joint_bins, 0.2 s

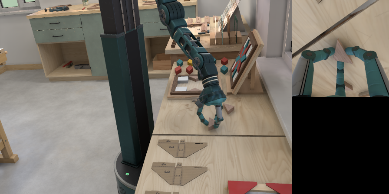R joints 30 24 37 -16 -22 -158, 468 -241 23, 0 0 -100, -77 64 0, 29, tips 0 -23 152, 19 11 152, -19 11 152. Torso joints 812. Base. Camera 845 -1175 635, -54 73 -43, 83 55 -11

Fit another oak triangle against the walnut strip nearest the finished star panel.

128 119 158 138 108 116 24 128 128 128 128 128 128 128 128 128 128 128 128 128
